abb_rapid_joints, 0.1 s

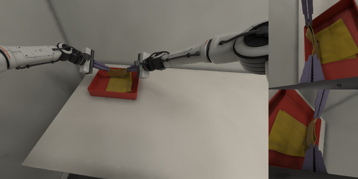R joints 104 5 -142 62 36 7 -146, 720 33 915, 59 58 -56, 72 -4 70, 3. L joints 98 31 -125 54 -22 34 -116, 728 175 915, 49 -56 -67, -79 4 -61, 3. Torso joints 333. Base. Head 0 45. Camera 151 0 1305, 71 0 -71, 0 -100 0
T_ROB_R: MoveAbsJ [103.9,5.5,-142.2,62.4,35.8,6.7,-145.5], vmax, fine, tool0;
T_ROB_R: g_MoveTo 2.6;
T_ROB_L: MoveAbsJ [98.0,30.6,-124.9,54.5,-22.0,34.3,-115.8], vmax, fine, tool0;
T_ROB_L: g_MoveTo 2.5;
Set_torso [333.4];
Set_base [0.0,0.0,0.0];
Set_head [0.1,45.1];

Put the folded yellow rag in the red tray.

T_ROB_R: MoveAbsJ [105.5,3.9,-146.1,63.0,36.8,9.9,-141.5], vmax, fine, tool0;
T_ROB_R: g_MoveTo 0.4;
T_ROB_L: MoveAbsJ [99.1,30.5,-127.0,55.8,-22.5,35.9,-112.6], vmax, fine, tool0;
T_ROB_L: g_MoveTo 0.0;
Set_head [0.0,45.0];
